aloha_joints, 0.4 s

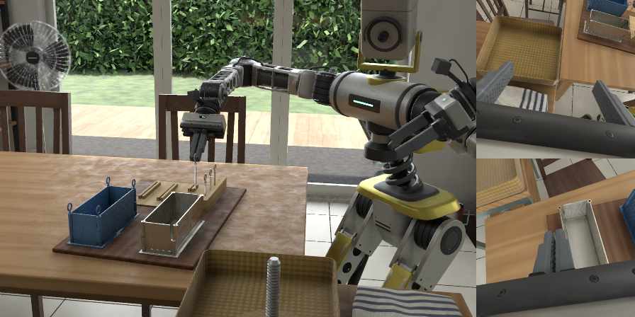R joints 100 64 -102 112 -86 36 -1, 511 -167 229, 51 57 -65, 74 -67 0, 3. L joints -13 68 63 123 -70 91 -12, 339 357 367, 63 -48 -62, -63 -77 -4, 110. Torso joints 358. Base. Camera 1099 1088 635, -47 -83 -29, -87 49 1
[-0.230, 1.193, 1.097, 2.152, -1.228, 1.582, -0.216, 1.00, 1.747, 1.123, -1.776, 1.959, -1.507, 0.631, -0.011, 0.03, 0.358, 0.000, 0.000, 0.000]

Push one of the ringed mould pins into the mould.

[-0.230, 1.193, 1.097, 2.152, -1.228, 1.582, -0.217, 1.00, 1.706, 0.791, -1.767, 1.710, -1.607, 0.590, 0.147, 0.00, 0.358, 0.000, 0.000, 0.000]
